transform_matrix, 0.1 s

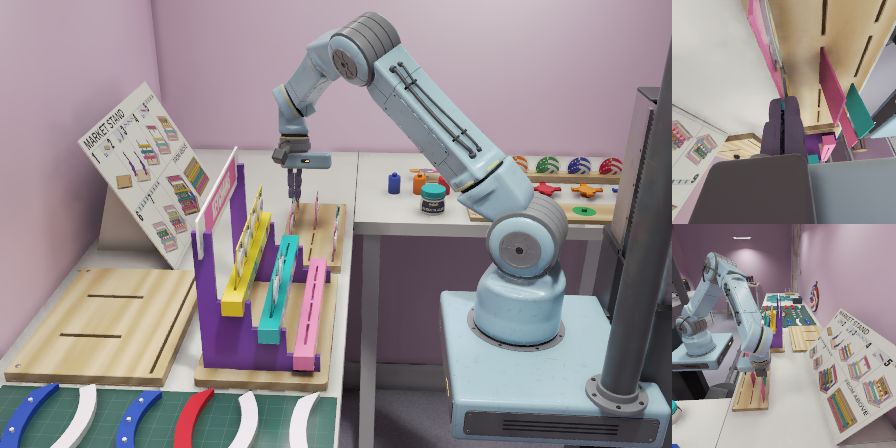R 485 -322 903, -1 26 -97, -100 -1 0, 1. Base. Camera 308 1057 1498, 6 -90 -44, -100 -6 0
matrix: 0.012 -1.000 -0.006 0.485 -0.965 -0.013 0.260 -0.322 -0.260 0.003 -0.966 0.903; gripper: 0.001
base: 0.000 0.000 0.000

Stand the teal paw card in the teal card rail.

matrix: 0.012 -1.000 -0.005 0.485 -0.965 -0.013 0.260 -0.322 -0.260 0.002 -0.966 0.915; gripper: 0.000
